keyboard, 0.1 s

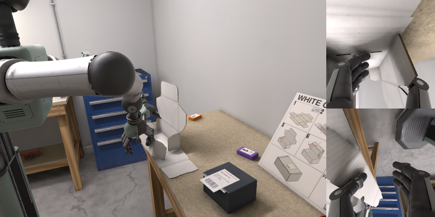R -141 456 855, -4 94 35, -96 6 -28, 60, tips 0 -42 144, 23 36 146, 0 36 147, -23 37 147. L -64 466 1054, 48 64 -60, 86 -21 47, 56, tips 0 38 145, 23 -32 146, 0 -36 147, -23 -36 147. Base. Camera 1367, -2 33 95, 100 7 0

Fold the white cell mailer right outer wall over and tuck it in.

R> z26 L> x3 thumb 0 -1 -1 index 0 -1 -1
